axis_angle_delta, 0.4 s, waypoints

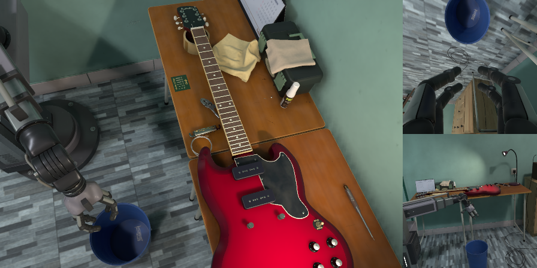R 324 -632 621, 17 -40 -90, 92 40 0, 30, tips 18 -23 147, 18 23 147, -18 23 147, -18 -23 147. Camera 502 -832 1479, 18 41 -89, 96 -27 7

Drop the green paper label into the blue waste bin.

position: 0.0 0.0 10.6; rotation: 0.92 0.40 0.00 1.1; gripper: 3.0; thumb: 0.0 0.0 0.0; index: 0.0 0.1 0.0; middle: 0.0 0.1 0.0; ring: 0.0 0.0 0.0
